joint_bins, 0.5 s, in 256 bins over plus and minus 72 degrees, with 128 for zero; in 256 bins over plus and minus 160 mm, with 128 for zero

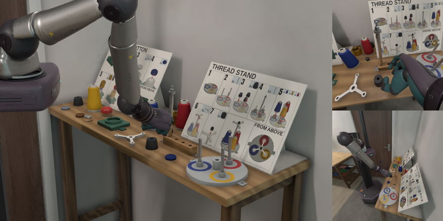R joints 31 70 29 117 -49 -31 26, 456 154 86, -11 63 -77, 98 19 1, 14, tips 17 27 106, 17 68 107, 6 43 74, -10 40 66, -21 39 59. Torso joints 813. Base. Camera 359 -1384 674, 8 94 -32, 100 -9 0

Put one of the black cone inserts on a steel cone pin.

129 130 129 128 126 128 129 37 128 128 128 128 128 128 128 128 128 128 128 128 128 128 128 128 128 128 128
